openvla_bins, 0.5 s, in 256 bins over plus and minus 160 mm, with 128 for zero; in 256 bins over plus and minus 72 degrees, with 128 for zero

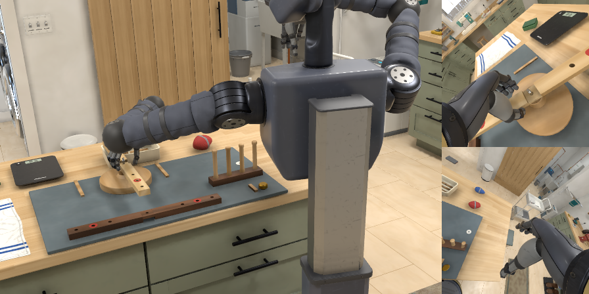R 223 -318 1835, 5 92 38, -16 -37 91, 96, tips 15 -12 123, 21 106 124, 4 106 125, -13 107 122, -28 104 102. L -321 53 1918, 1 89 46, 94 -17 31, 46, tips 15 -16 124, 21 -77 126, 4 -77 125, -12 -78 122, -28 -80 110. Base. Camera 1771, -5 -92 -38

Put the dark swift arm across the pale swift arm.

128 128 128 128 128 128 255 128 128 128 128 128 128 128 128 128 128 128 128 128 128 128 116 140 73 126 166 146 122 128 128 128 128 128 128 128 128 128 128 128 128 128 128 128 128 128 128
